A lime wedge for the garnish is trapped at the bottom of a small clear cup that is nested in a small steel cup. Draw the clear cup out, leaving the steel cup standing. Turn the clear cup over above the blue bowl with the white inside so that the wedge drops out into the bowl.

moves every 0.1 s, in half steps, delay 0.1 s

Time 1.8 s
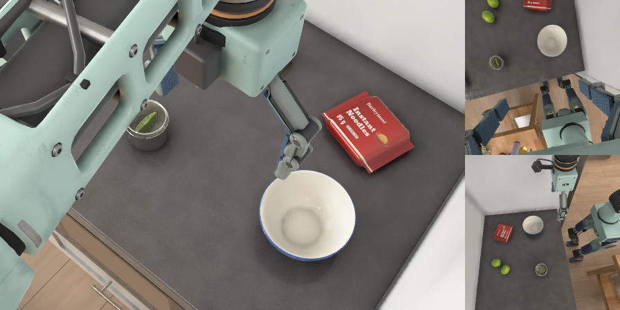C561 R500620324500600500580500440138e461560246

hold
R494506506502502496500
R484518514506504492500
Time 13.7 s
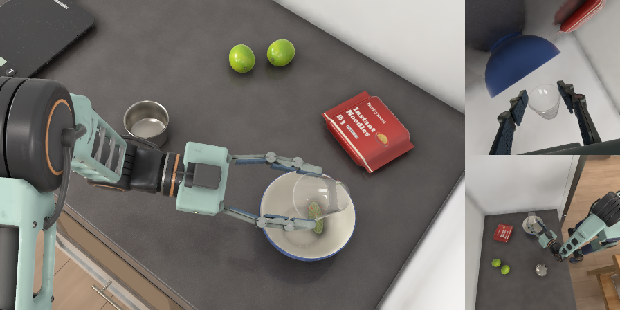C561 R531686336599510489514462591065e456599307

R470470517594514499500
R469472519596516501500
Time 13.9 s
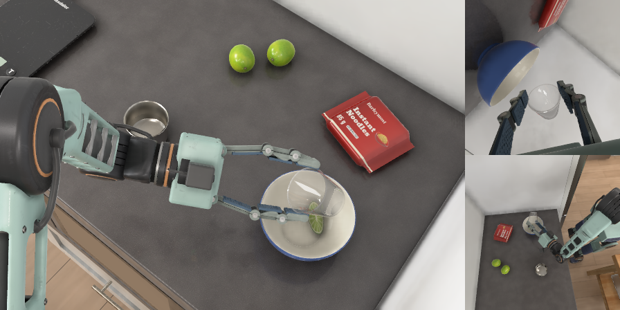C561 R528682338598514489518427567065e454594303

R469476519598518503500
R466480517598522507500
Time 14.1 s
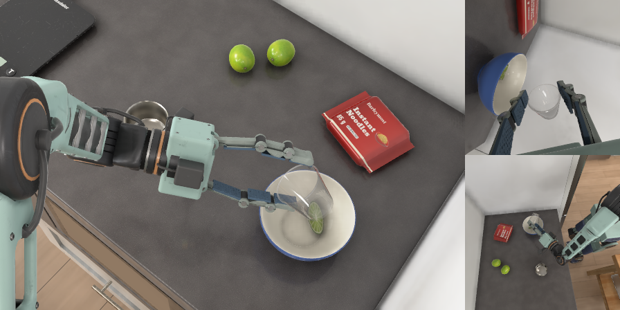C561 R525680340598518489521412544065e454592302

R462482517596524507500
R460488517592528507500
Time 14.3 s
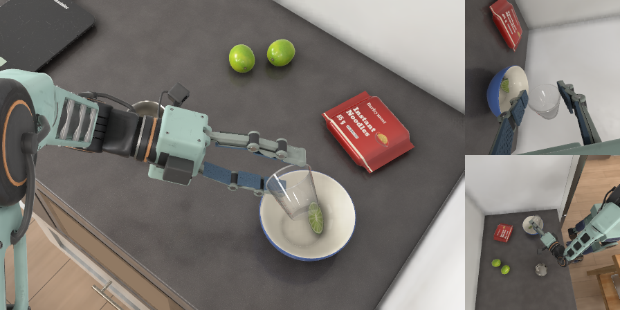C561 R521677342596525489526404506065e453588299

R459494519594532507500
R459498519592534505500
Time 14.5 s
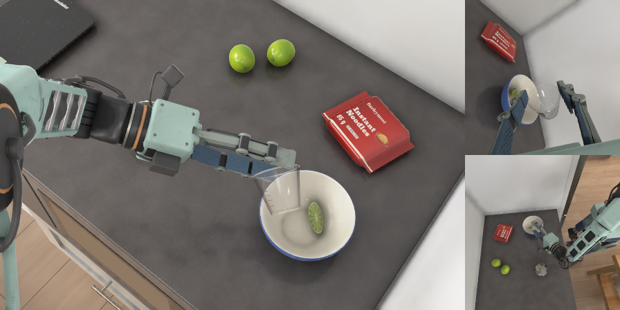C561 R517676343594532489527409470065e452585296

R456504517592536503500
R454514515592538499500
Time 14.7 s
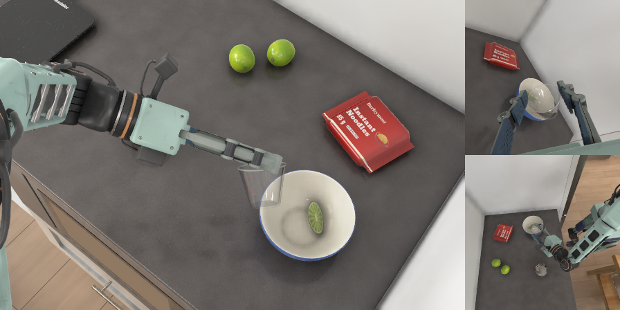C561 R512676345592538490524426437065e450584294

R452528515590540493500
R454552517578536492500
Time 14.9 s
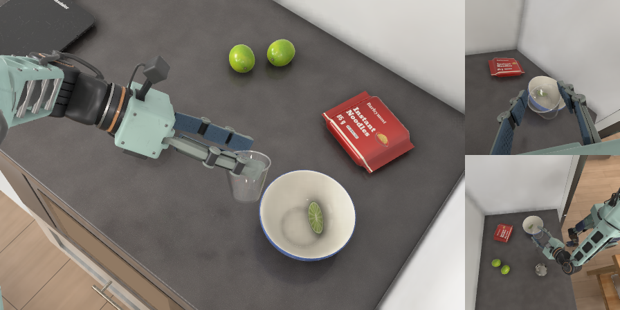C561 R507677347590542490513453413065e448583294

R458572517566530492500
R472570509540518495500
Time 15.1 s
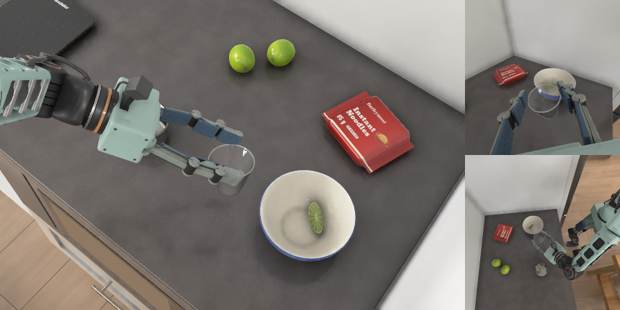C561 R501684349590542490495487401065e442590300

R486560504516506500500e495536528
R498542500
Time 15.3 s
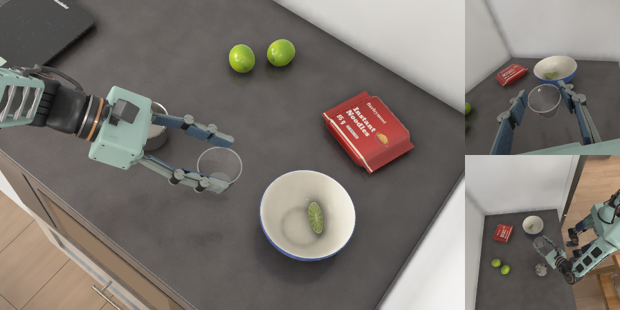C561 R498692350590542490490499401065e441595303

R502530500
R500520500
